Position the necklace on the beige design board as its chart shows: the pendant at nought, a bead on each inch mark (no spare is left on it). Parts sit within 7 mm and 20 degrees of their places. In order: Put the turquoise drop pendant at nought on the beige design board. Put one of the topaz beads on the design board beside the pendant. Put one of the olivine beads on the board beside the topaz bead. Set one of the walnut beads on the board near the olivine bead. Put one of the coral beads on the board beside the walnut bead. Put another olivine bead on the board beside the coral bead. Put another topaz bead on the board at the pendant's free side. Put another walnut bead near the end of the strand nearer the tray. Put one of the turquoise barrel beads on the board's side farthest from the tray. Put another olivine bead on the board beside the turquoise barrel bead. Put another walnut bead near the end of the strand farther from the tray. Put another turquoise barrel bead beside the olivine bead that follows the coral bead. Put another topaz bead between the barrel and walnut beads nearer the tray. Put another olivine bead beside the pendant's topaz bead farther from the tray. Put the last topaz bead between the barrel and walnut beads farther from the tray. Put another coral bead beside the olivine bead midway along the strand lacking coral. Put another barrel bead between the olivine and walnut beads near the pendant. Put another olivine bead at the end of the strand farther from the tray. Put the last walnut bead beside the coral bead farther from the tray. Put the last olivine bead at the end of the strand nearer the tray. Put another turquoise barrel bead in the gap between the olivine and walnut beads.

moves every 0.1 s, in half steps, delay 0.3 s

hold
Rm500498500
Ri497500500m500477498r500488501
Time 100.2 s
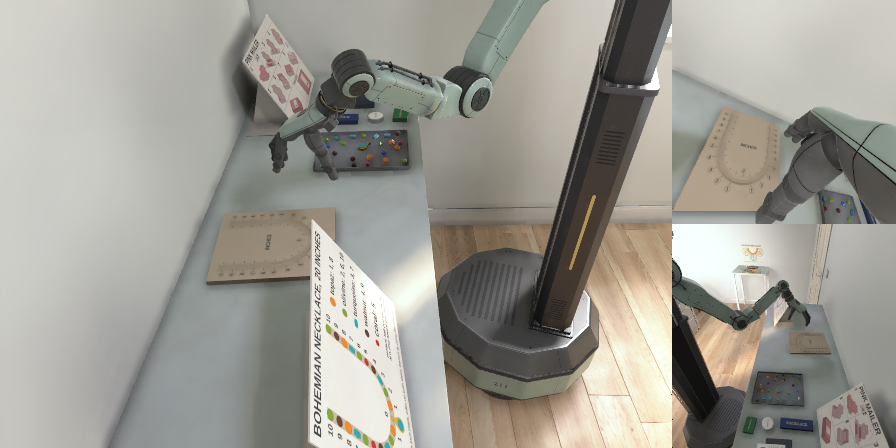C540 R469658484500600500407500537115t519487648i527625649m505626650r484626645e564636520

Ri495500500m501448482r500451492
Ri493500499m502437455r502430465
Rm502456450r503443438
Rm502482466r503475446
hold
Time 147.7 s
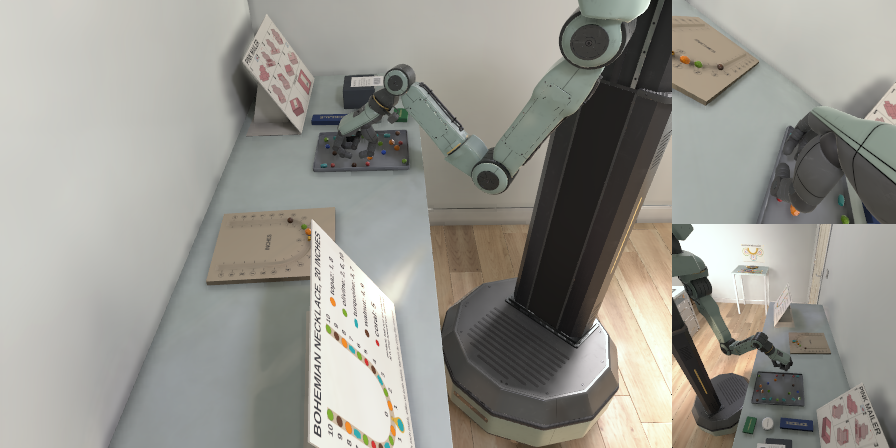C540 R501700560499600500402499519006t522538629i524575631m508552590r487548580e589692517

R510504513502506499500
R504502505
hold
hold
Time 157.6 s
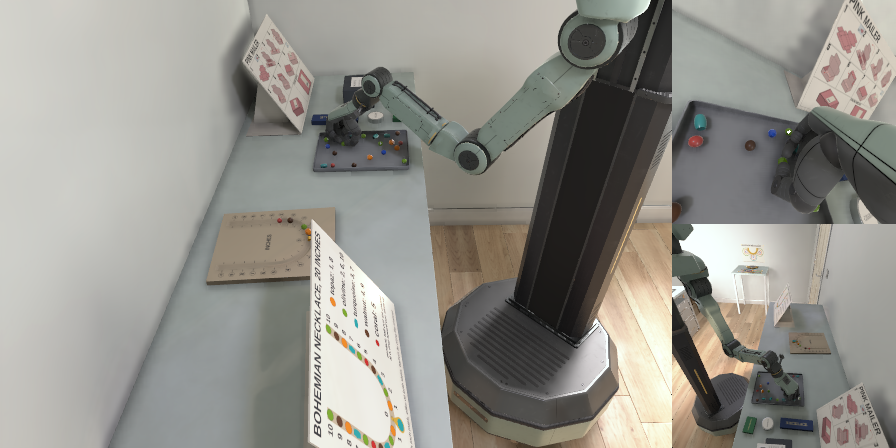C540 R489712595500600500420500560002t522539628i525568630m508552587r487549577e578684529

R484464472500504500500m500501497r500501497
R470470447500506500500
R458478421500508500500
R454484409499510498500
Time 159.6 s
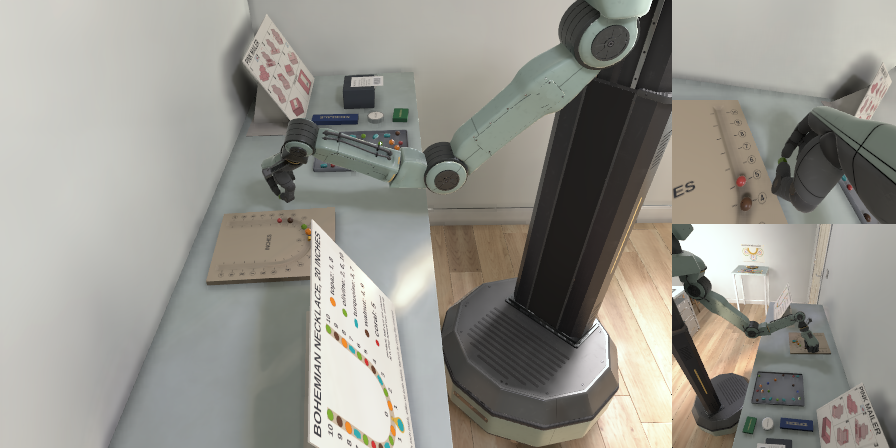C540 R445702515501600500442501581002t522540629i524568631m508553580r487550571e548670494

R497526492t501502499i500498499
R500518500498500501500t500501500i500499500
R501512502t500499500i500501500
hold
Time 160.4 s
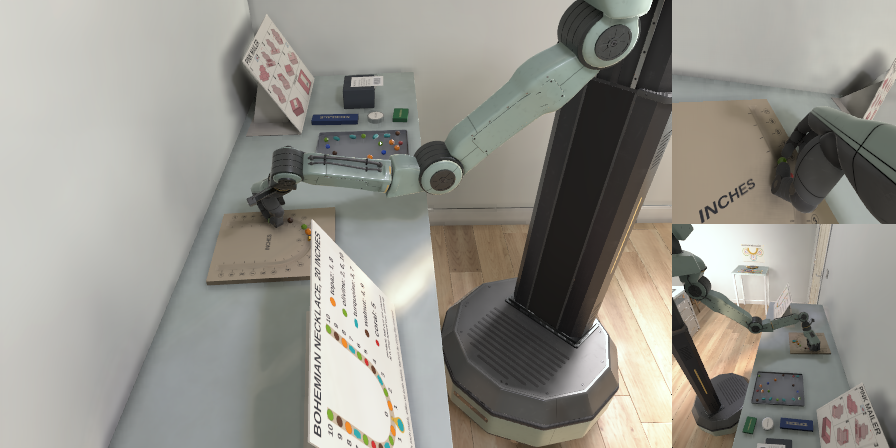C540 R439710504500600500445500583003t522539629i524569631m508553580r487550571e544666488

Rt500496500m500500506r500499506
Rt500499500m500500505r500500505
Rm500500503
R500490500m500500502
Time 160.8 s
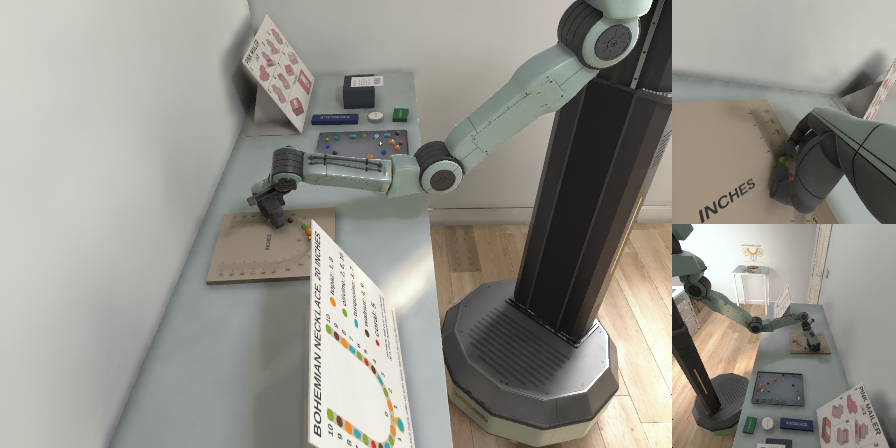C540 R439710504500600500445500583011t522534629i524576631m508553585r487549576e544666489

R503478500
R512466509m500500501
R525462524
R544468545
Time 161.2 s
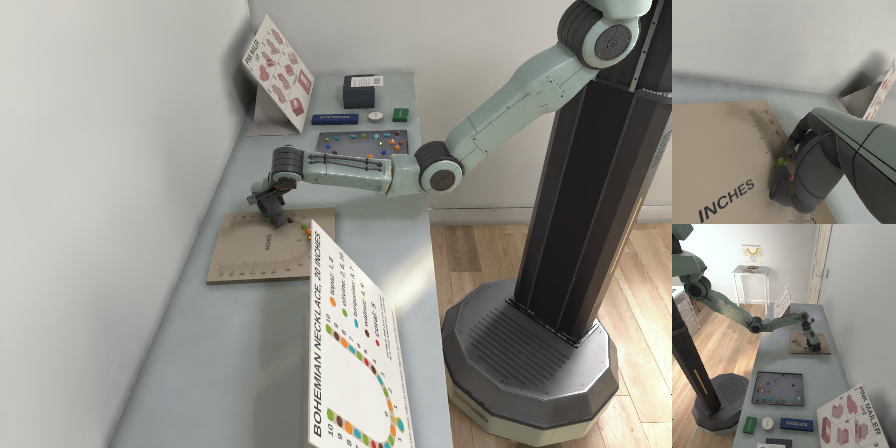C540 R440708504500600500445500583012t522534629i523578631m508553589r487549579e544666489

R561476561
R571484571
R577490575
R578494577
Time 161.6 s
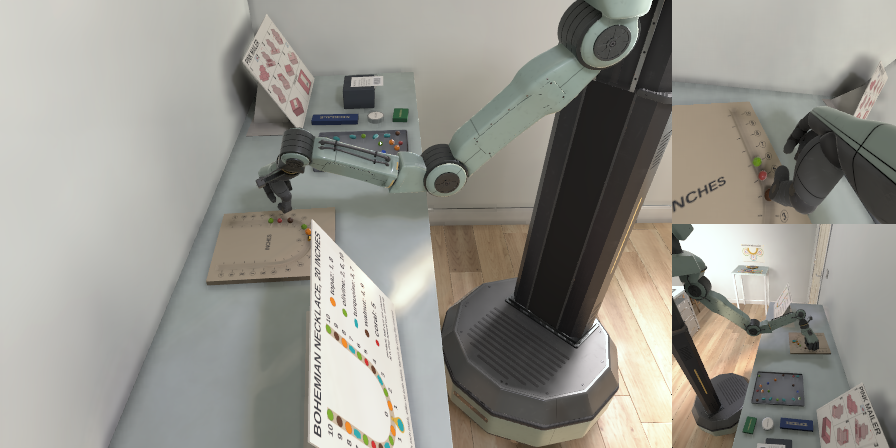C540 R447701511500600500445500583012t522534629i523578631m508553589r487549579e548670491

R579496578
R579500578
R579502578
R578502577
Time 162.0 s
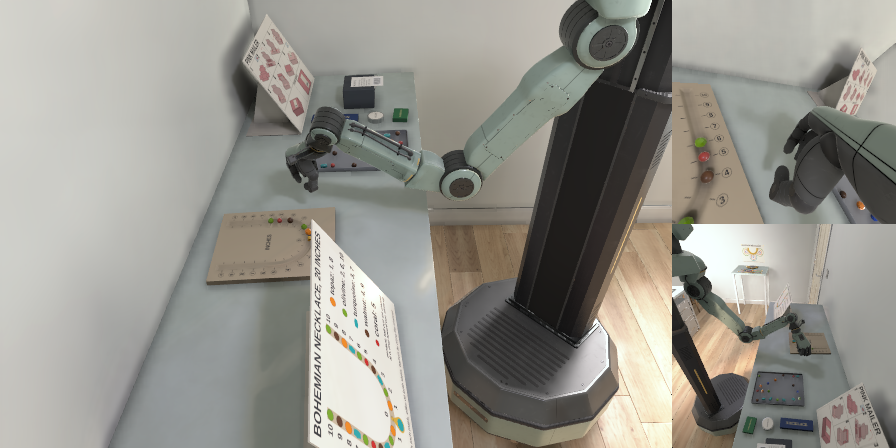C540 R464699527499600500445500583012t522534629i523578631m508553589r487549579e560680499

R576502578
R576502578
R578504577
R578506577
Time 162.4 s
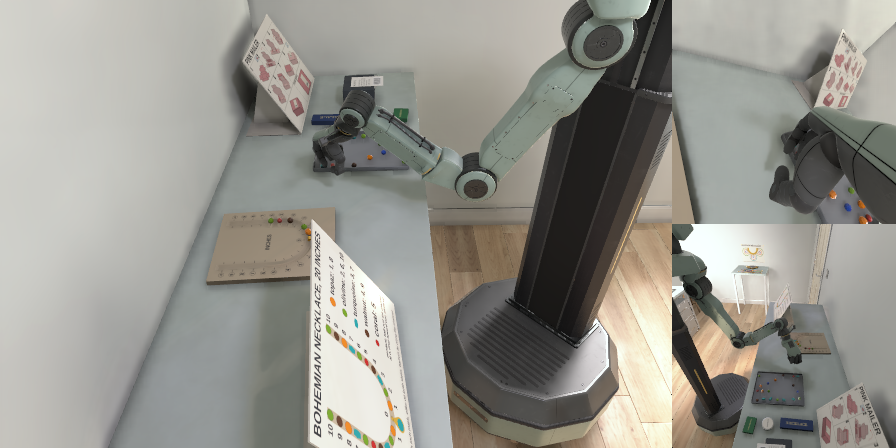C540 R482699545500600500445500583012t522534629i523578631m508553589r487549579e572687505

R575506573
R567506565
R557506555
R540504540
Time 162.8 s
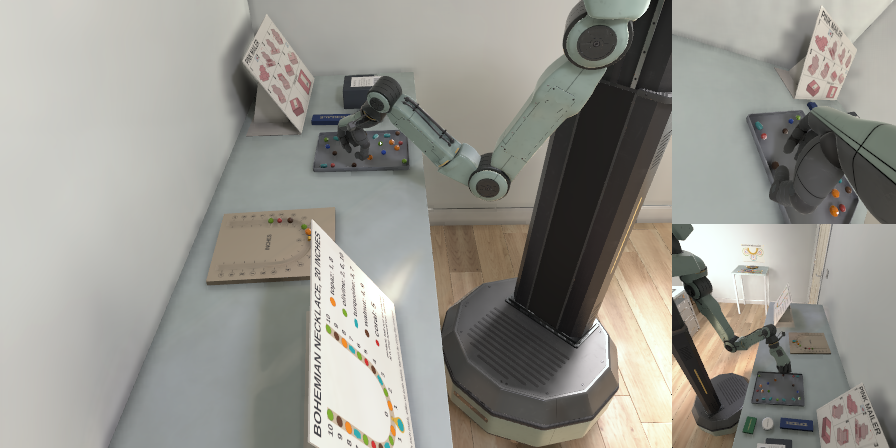C540 R499700562500600499445500583012t522534629i523578631m508553589r487549579e583691510

R525504524
R511502512
hold
R500500500
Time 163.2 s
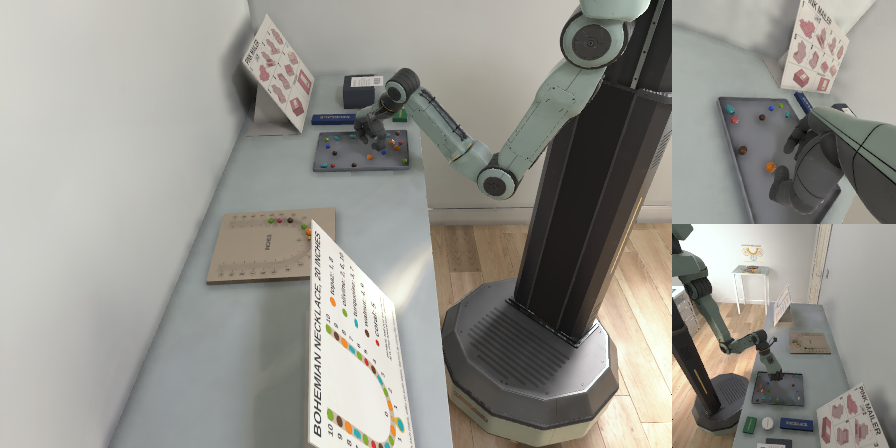C540 R510701573500600499445500583012t522534629i523578631m508553589r487549579e590693513

hold
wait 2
R494518495
R488536491
R491540492
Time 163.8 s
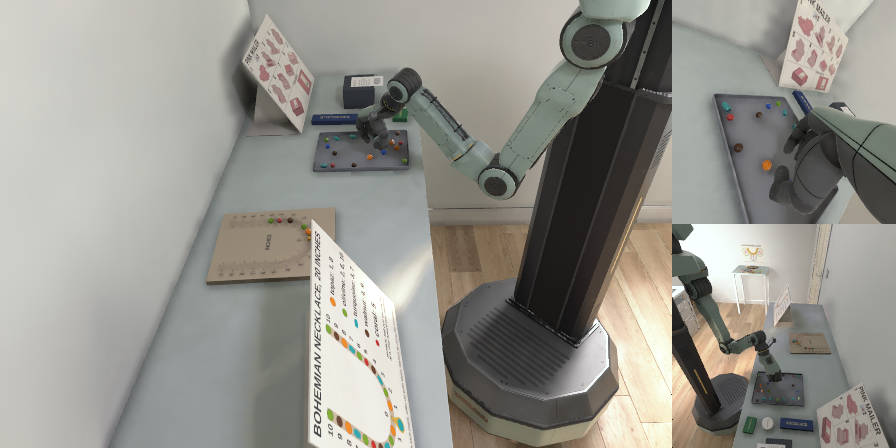C540 R511701573500600500445500583012t522534629i523578631m508553589r487549579e591693513

R495536496t500502500i500498500
R500528500501500502500t500505500i500494500
R500518500
Ri501494500
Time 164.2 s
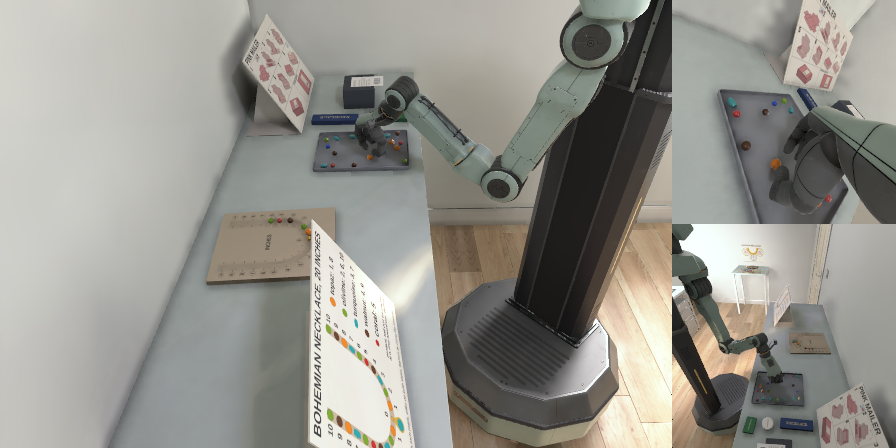C540 R509708572501600500445501583012t522534629i523578631m508553589r487549579e593694511

Ri501494500
Rt500501500i500497500
Rt500499499i500499499
Rt501501498i501498498m500500496r500500497
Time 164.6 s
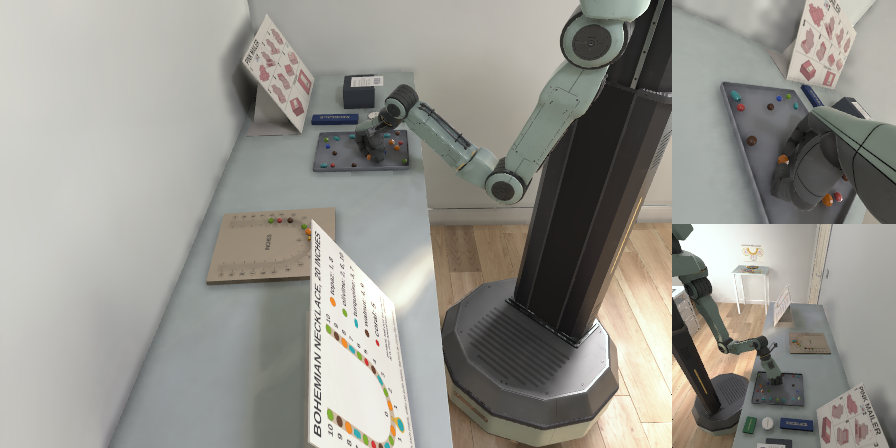C540 R509712572500600500445500583005t522539629i524572631m508553589r487549579e595695510

hold
Rt501504499i501496499m500500496r500500496
Ri500497499m500500496r500500497
Rm500500496r500500497
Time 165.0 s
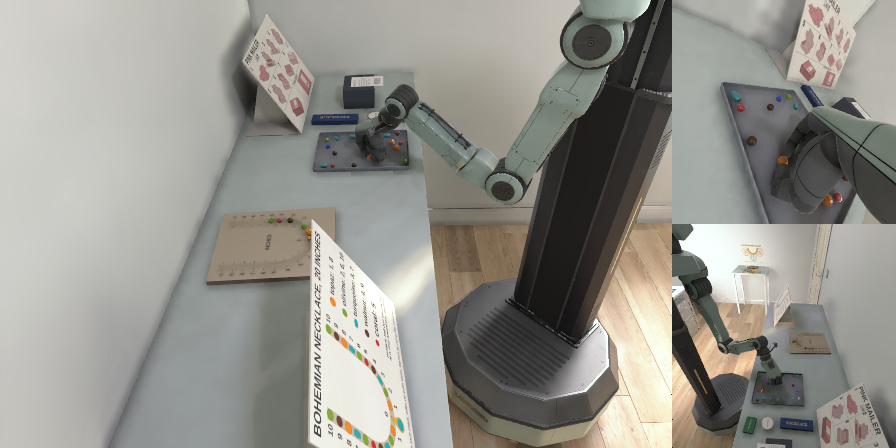C540 R509712572500600500445500583004t522538628i524570631m508553588r487549579e595695510

R500490500t500503499m500500496r500501497
R500478497
R495470486r500501498
R485464471
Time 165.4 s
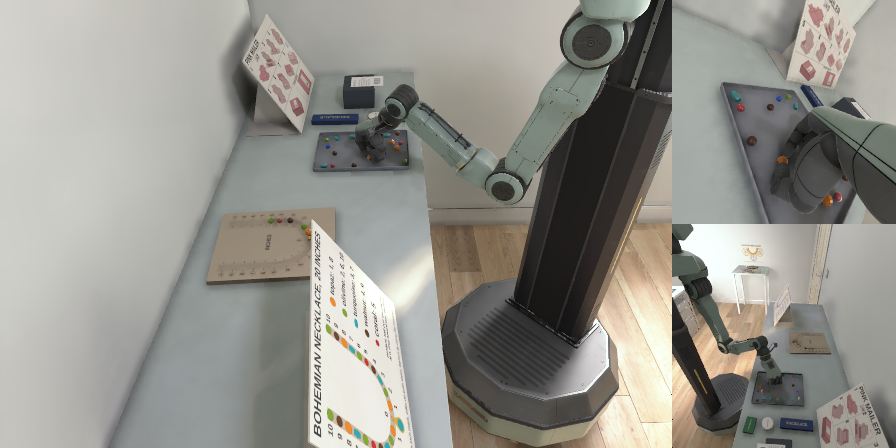C540 R509712572500600500445500583003t523539628i525569631m508553583r487549574e595695510

R473468445
R463478421500498500500
R457484407
R456486403499496498500
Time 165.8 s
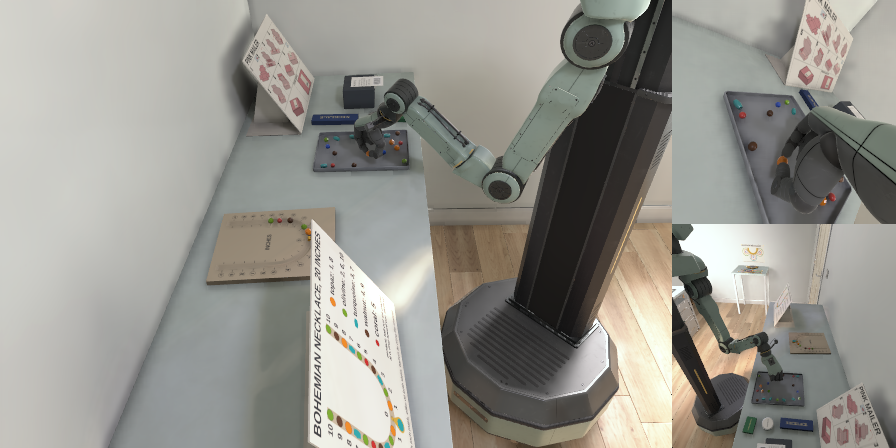C540 R507704567500600500445499584003t522539628i524569631m508553580r487550571e591694510

R455490401
R454492402
R454496402498498501500
R455496401498496501500
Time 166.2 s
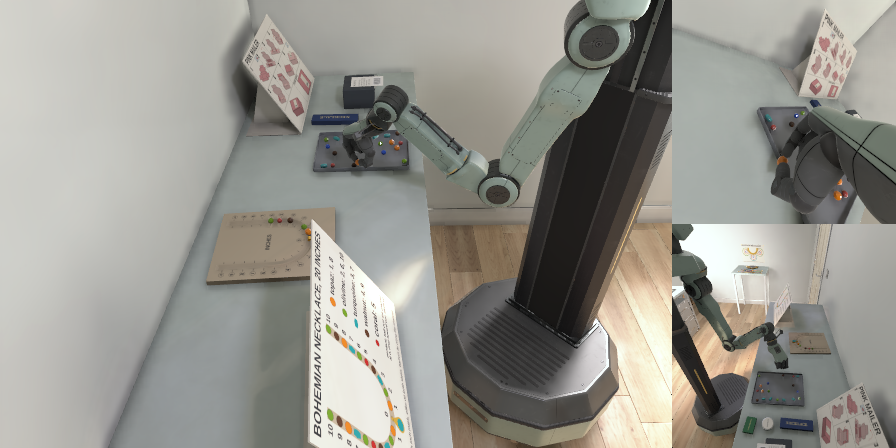C540 R499701549500600501443499582003t522539628i524569631m508553580r487550571e587693505

R455498401
R454500402497496500500
R454500402
R455502401500498500500
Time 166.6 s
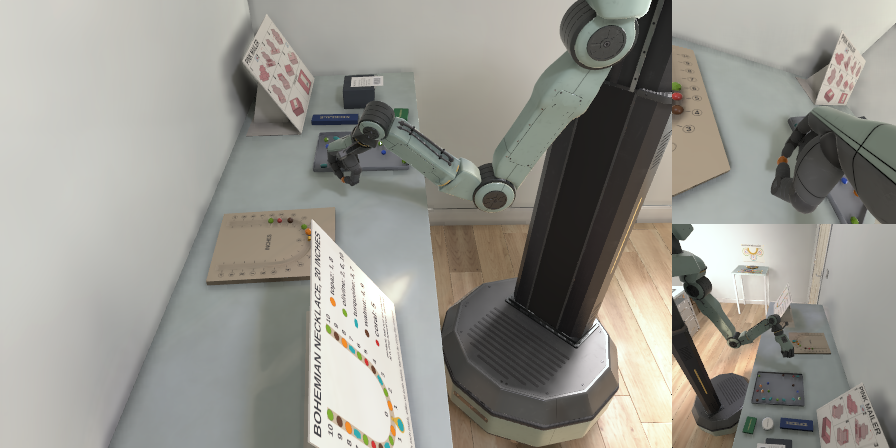C540 R488700527500600501442499582003t522539628i524569631m508553580r487550571e580691499

R455504401500496500500
R455506401
R456510405498498501500
R459514413498498501500
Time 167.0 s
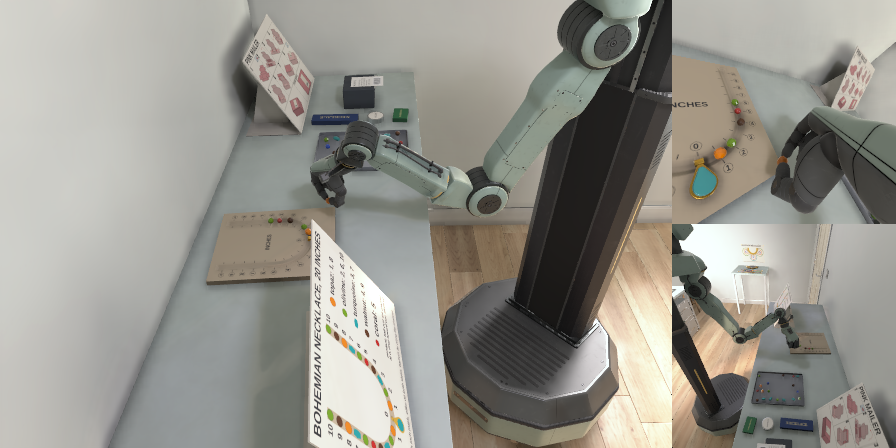C540 R478700505500600501441500581003t522539628i524569631m508553580r487550571e572688490

R468520431498498501500
R478526451498498501500
R489528476
R496528495t500502499i500498499
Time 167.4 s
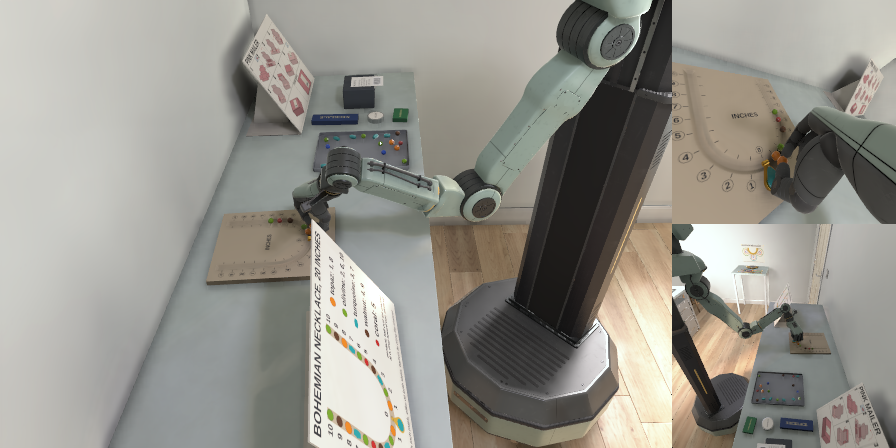C540 R468703484501600501439500580003t522539628i524569631m508553580r487550571e565682481

R500520500t500501500i500499500
R501512502t500499500i500501500
hold
Rt500499500i500501500
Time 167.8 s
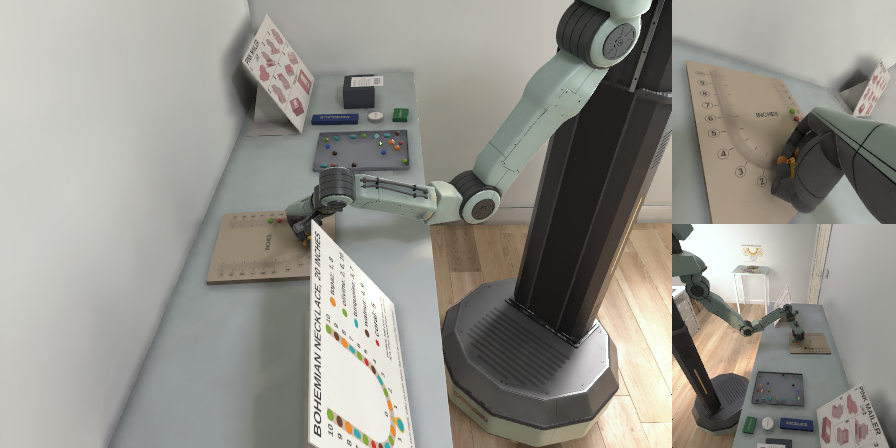C540 R465709477500600500439500579003t522539628i524569631m508553580r487550571e564681479

Rt500498500i500501500
Rt500496500i499503500
Rt500495500i499508499m500500503r500499503
Rt500497500i499507500m500500506r500499505
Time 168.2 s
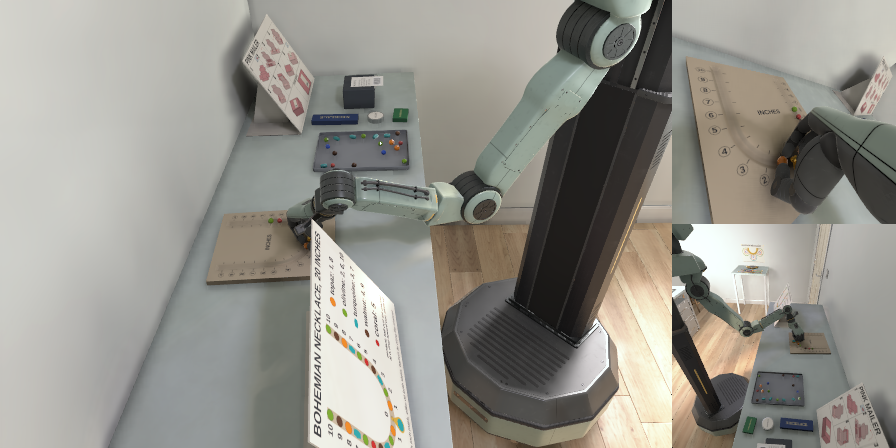C540 R465710477500600500439500579004t522538629i524570631m508553580r487550571e565682479

Rt500500501m500500507r500499506
R500490500t500501500m500500505r500499505
R501480502t500501500m500500503
R504468512500496500500m500500502r500500502
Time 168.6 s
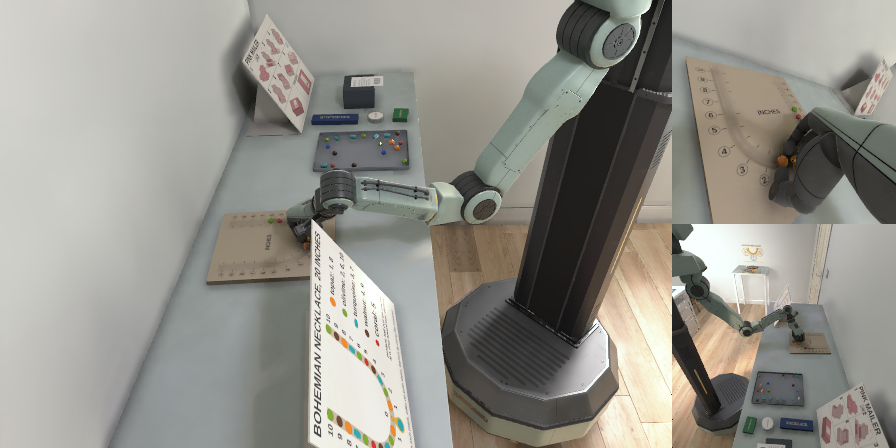C540 R465710477500600500439500579012t522533628i523577630m508553583r487549574e565682479

R511462527500492500500
R520466553500486500500
R527476575500482500500
R530484590500478500500
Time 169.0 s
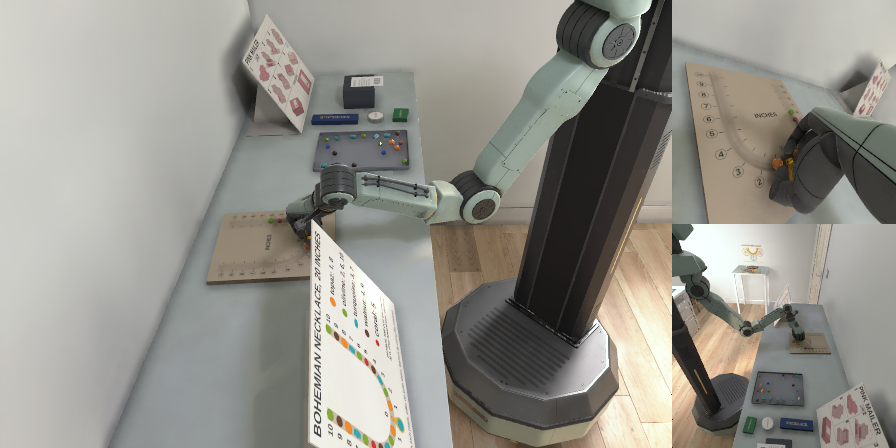C540 R465706478500600500438500578012t522534629i523578631m508552589r487548579e564681479

R532488596500476500500
R534492597500476500500
R534496597500476500500
R534498597502476499500
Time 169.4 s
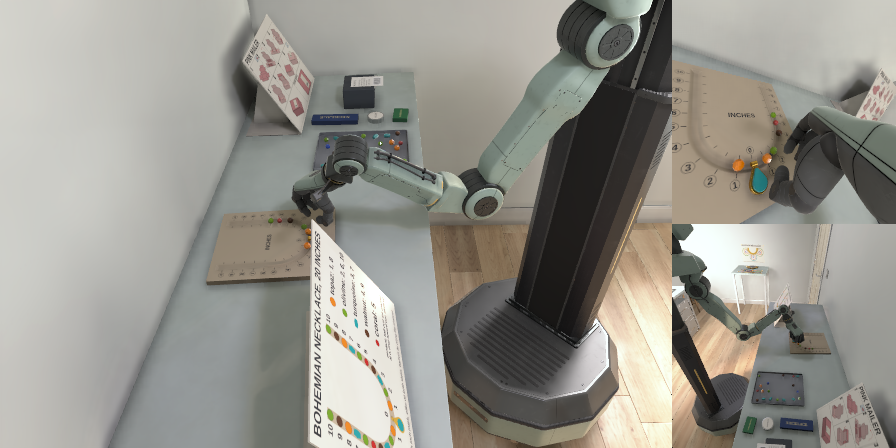C540 R471700493500600500427500569012t522534629i523578631m508552589r487549580e570686488

R535498596502476499500
R535500596500476500500
R534502597500476500500
R534502597500476500500
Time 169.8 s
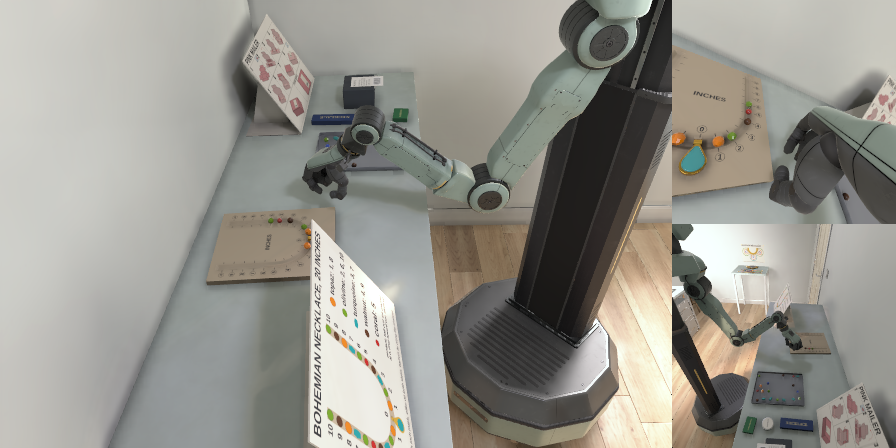C540 R478699515500600500416500554012t522534629i523578631m508552589r487549580e577690498

R534504597500476500500
R534506597500476500500
R534506595500478500500
R531504584500480500500
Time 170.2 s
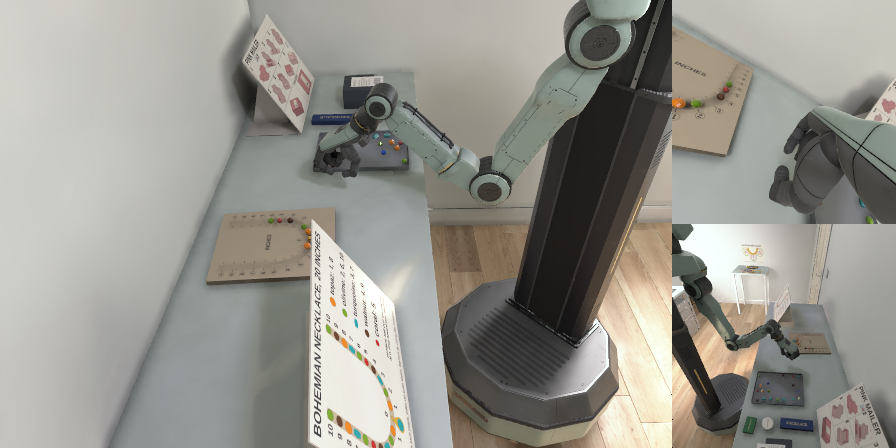C540 R486699537500600500407500536012t522534629i523578631m508552589r487549580e583691508

R525506569502482499500
R517506550502488499500
R511504532500494500500
R505500516
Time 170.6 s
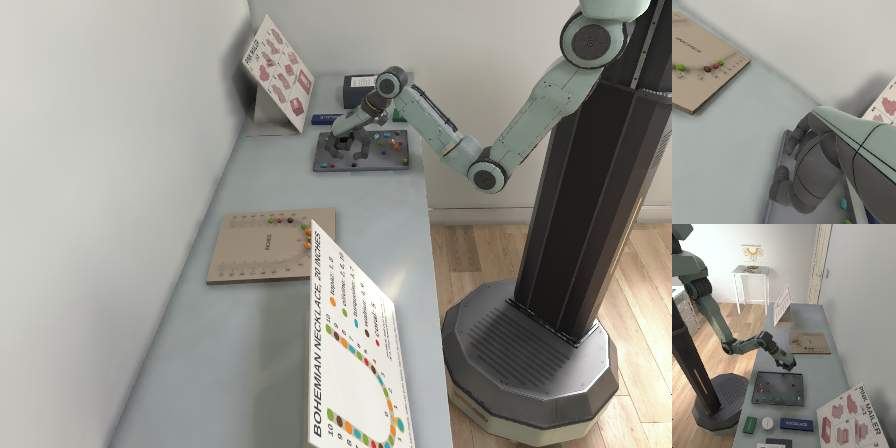C540 R494700558500600499402500519012t522534629i523578631m508552589r487549580e585690518

R501500504
hold
hold
hold
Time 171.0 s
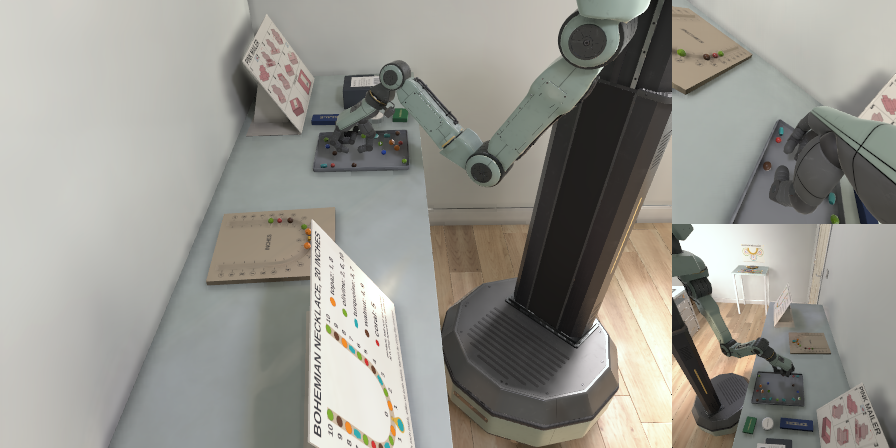C540 R496701566500600499401500513012t522534629i523578631m508552589r487549580e585689522

R500518490502498499500
R501536484
R500540487
R499536496t500502500i500498500
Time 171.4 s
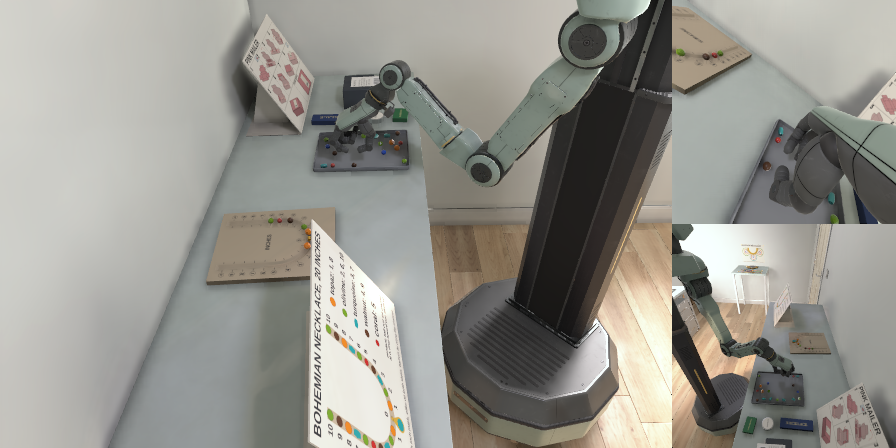C540 R496701566500600500401500513012t522534629i523578631m508552589r487549580e585689522

R500528500t500505500i501495500
R500516500i501495500
R500506500i501495500
Rt500502500i500495500
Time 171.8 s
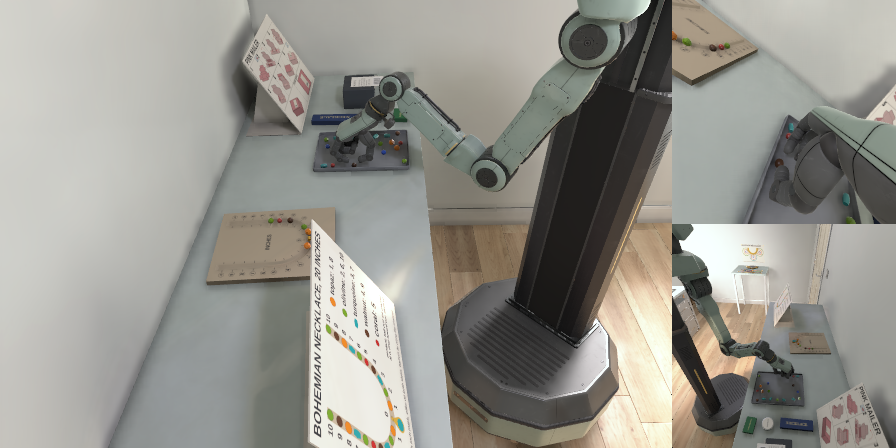C540 R496710563501600500401501512011t522534629i523578631m508552589r487549580e588691519

Ri500495500
Rt500502500i500495500
Rt500500499i500499500
Rt500501499i500498499m500500499r500500499
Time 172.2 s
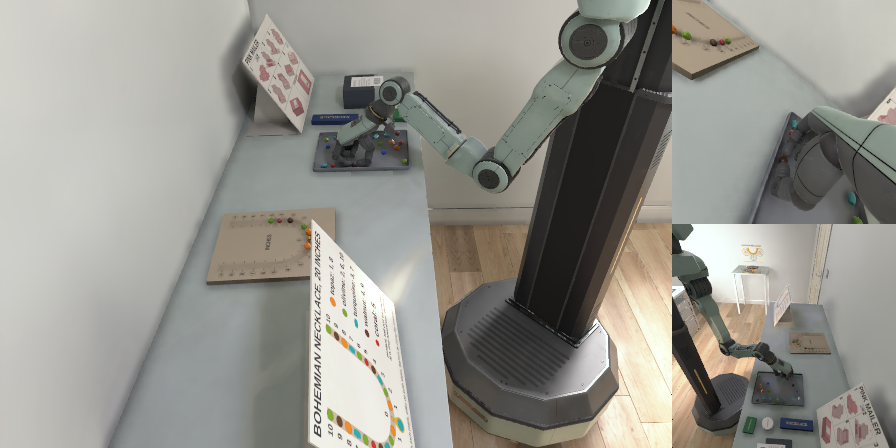C540 R496712564500600500401500512003t522539629i524571631m508552589r487549580e588692518

Rt501502498i501498498m500500496r500500496
Rt501504499i501496498
Rm500500496r500500496
R500492500m500500496r500500497
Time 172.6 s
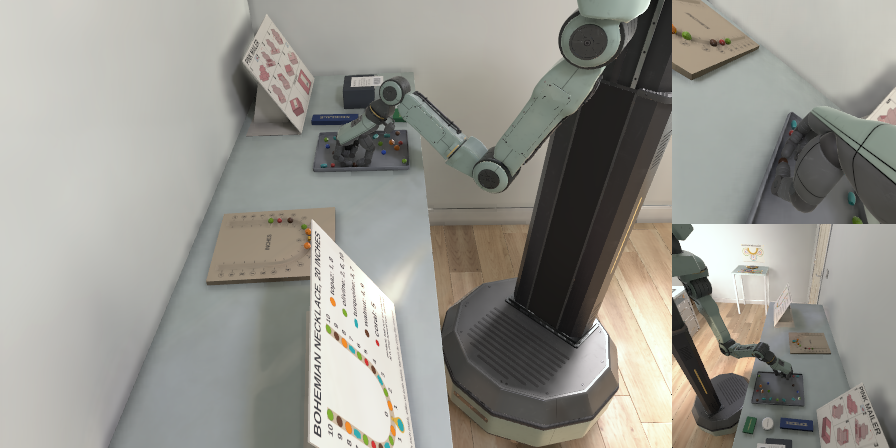C540 R496712564500600500401500512002t522540629i524568631m508552589r487549579e588692518

R499480498t500503499m500500496r500501497
R488468491m500500497r500501497
R477464482
R456468465
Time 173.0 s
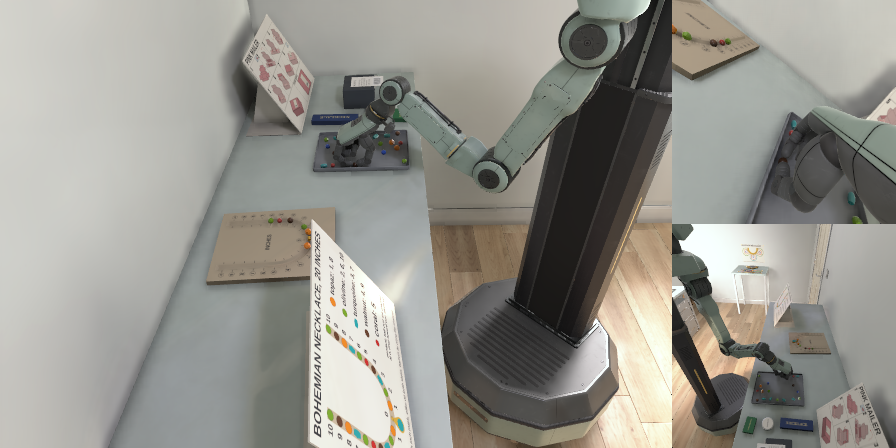C540 R496711564501600500401500512001t523540629i525568631m508553584r487549574e588691519

R437476450
R425482441
R423486438
R422490436
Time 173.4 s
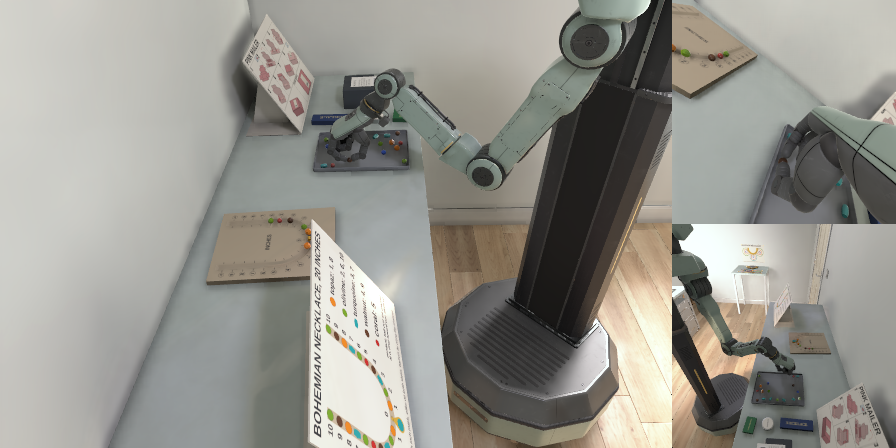C540 R491704559500600500401500512001t522540629i525568631m508553581r487550571e583689519

R422492436
R420494437
R419496436
R419498436
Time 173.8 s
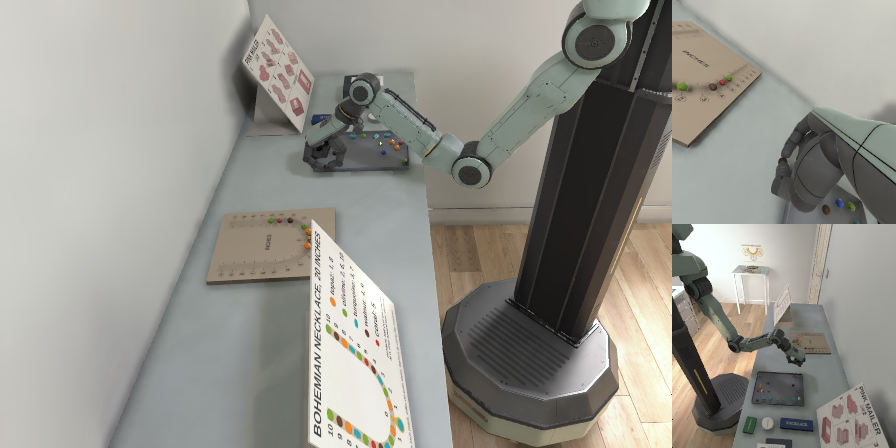C540 R471701544501600500401501512001t522540629i525568631m508553581r487550571e569684515

R422498436
R422500436
R420502437
R420504437
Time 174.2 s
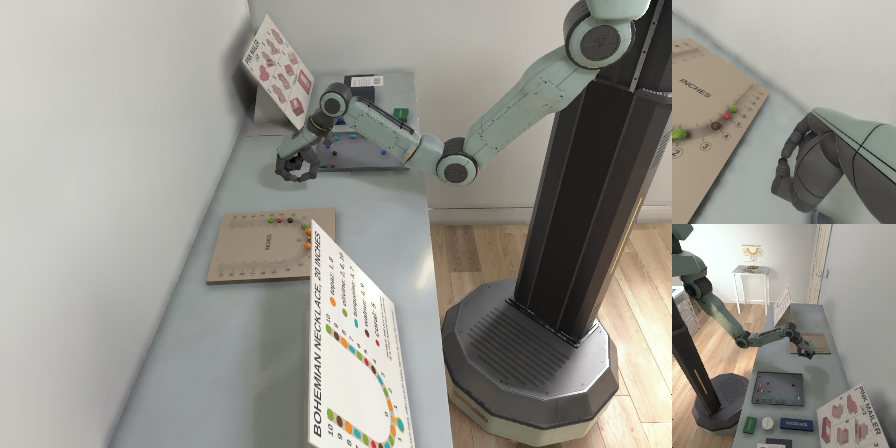C540 R455700532501600500401501512001t522540629i525568631m508553581r487550571e560679512

R420506437
R425510441501500504500
R431516445
R445522457
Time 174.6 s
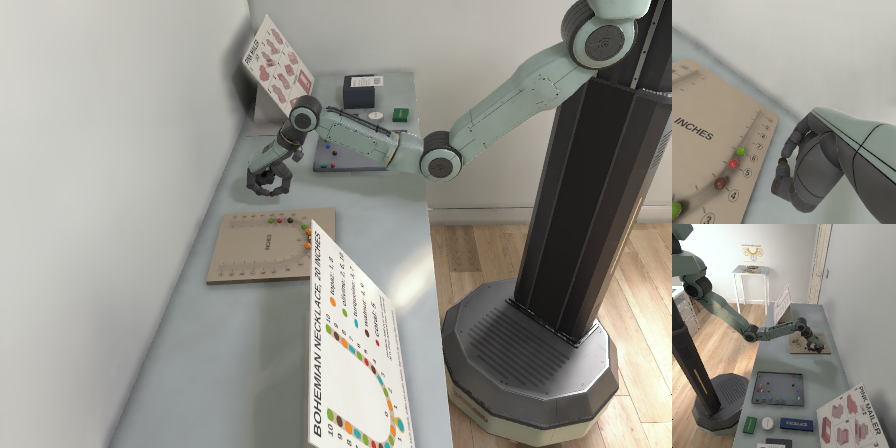C540 R437701517502600500401502512001t522540629i525568631m508553581r487550571e548669506

R461528472
R482530486
R496528498i500498499
R500520503t500501500i500499500
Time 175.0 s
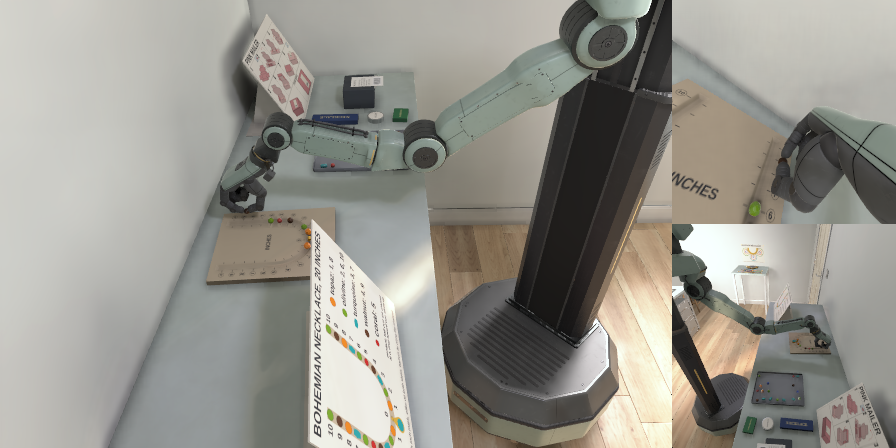C540 R422704505501600501401501512001t522540629i525568631m508553581r487550571e537658501

R500510503t500499500i500501500
R501506502
Rt500498500i500501500
Rt500498500i500502500
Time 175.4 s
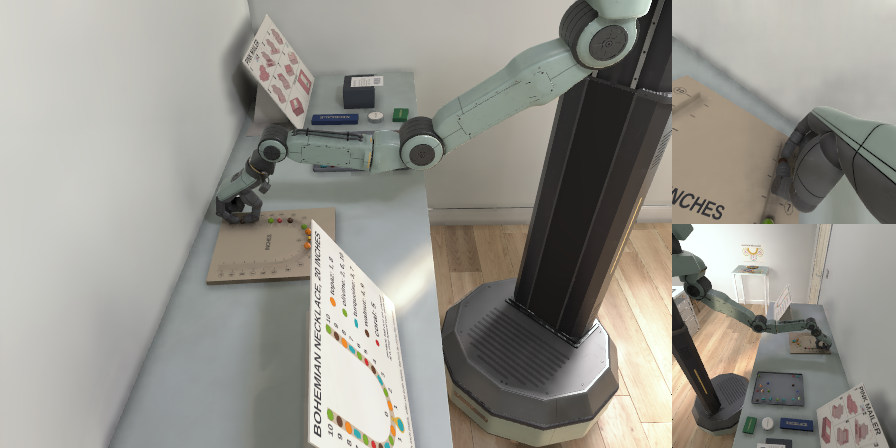C540 R420710503500600501401500512002t522540629i525568631m508553581r487550571e536656500

Rt500497500i499504500m500500501r500500501
Rt500494500i499508500m500500505r500499504
Rt500496500i499507500m500500506r500499506
Rt500499500m500500506r500499506
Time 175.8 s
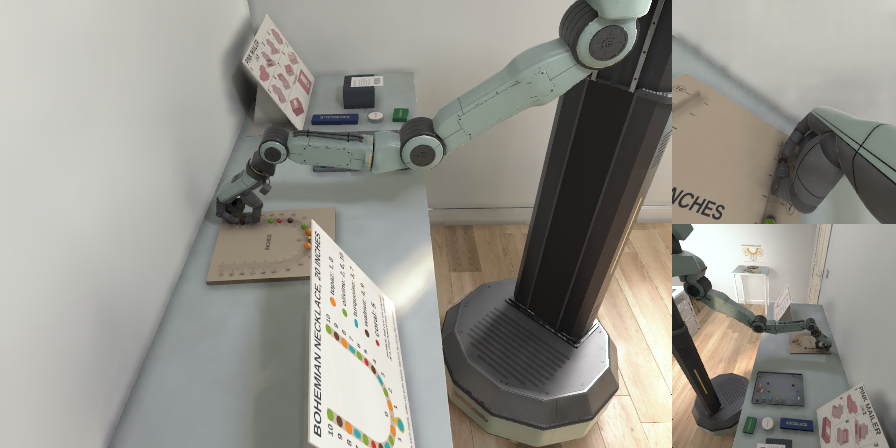C540 R420710503500600500401500512004t522538629i525570631m508553581r487550571e536656500

R500498500
R500490500m500500502r500500502
R501478502r500500501
R510468510m500500501
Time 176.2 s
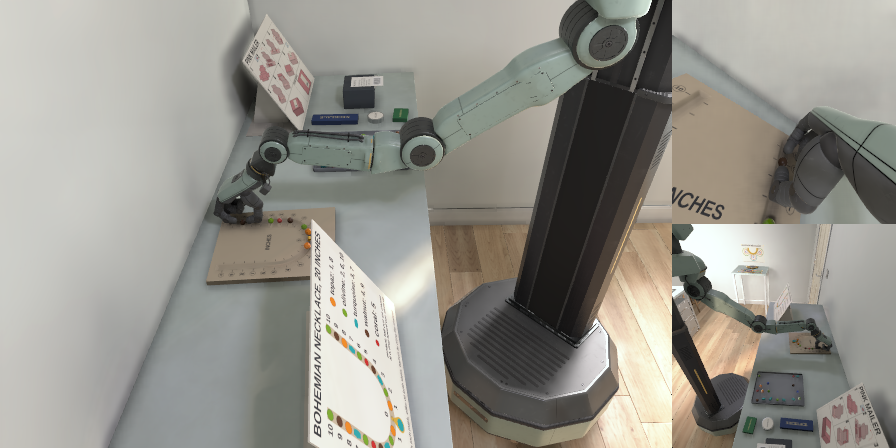C540 R420710503500600500401500512012t522534629i523578631m508552587r487548577e536656500

R520464523502502499500
R534470545503504498500
R547478565504506499500
R557486575506508498500
